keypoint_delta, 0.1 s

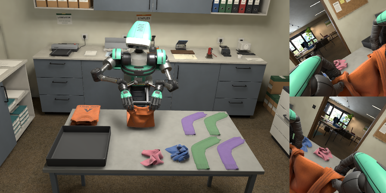R -67 849 1547, 27 89 -37, 16 -42 -89, 2, tips 18 43 122, 23 60 126, 5 59 126, -13 52 121, -27 53 109. L 75 849 1556, -23 88 -40, 8 43 90, 2, tips 18 -42 122, 23 -60 126, 4 -58 125, -12 -53 122, -28 -54 109. Base. Camera 1012, 1 44 90, 100 -3 0

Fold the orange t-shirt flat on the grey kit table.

R500503504501497494499501502t501524488i497482492m500490495r500500501l500500500 L500503504499497494500501502t501476488i498518492m501508496r499500500 B500500500
